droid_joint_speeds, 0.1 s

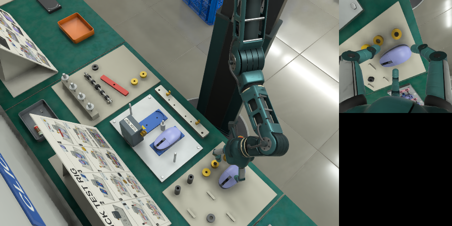R joints -45 18 67 -33 -107 -64, 367 218 66, -5 1 -100, -24 97 2, 79, tips 0 -48 152, 42 24 153, -42 24 152. Torso joints 838. Base. Camera 819 212 1051, -44 -25 -86, -54 84 3

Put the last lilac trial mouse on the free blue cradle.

[-0.09, 0.19, -0.33, 0.08, 0.04, 0.16, 0.47, 0.000, 0.000, 0.000, 0.000, 0.000, 0.000, 0.000, 0.000, 0.000, 0.000, 0.000, 0.000, 0.00]
